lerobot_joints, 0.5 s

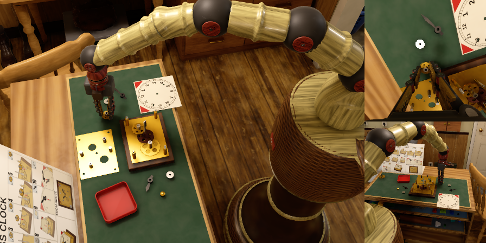R joints 9 60 17 51 0 52 -95, 800 -125 57, 0 0 -100, -100 8 0, 25. Torso joints 385. Base. Camera 556 718 1220, -3 -57 -82, -100 1 3
{"j1.pos": 9.3, "j2.pos": 59.7, "j3.pos": 17.0, "j4.pos": 51.2, "j5.pos": 0.1, "j6.pos": 51.7, "j7.pos": -94.9, "grip.pos": 19, "t1.pos": 385.4, "forward.pos": 0.0, "left.pos": 0.0, "turn_left.pos": 0.0}

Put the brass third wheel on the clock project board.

{"j1.pos": 9.2, "j2.pos": 57.1, "j3.pos": 17.4, "j4.pos": 53.1, "j5.pos": 0.1, "j6.pos": 52.1, "j7.pos": -96.0, "grip.pos": 19, "t1.pos": 385.4, "forward.pos": 0.0, "left.pos": -0.1, "turn_left.pos": 0.0}
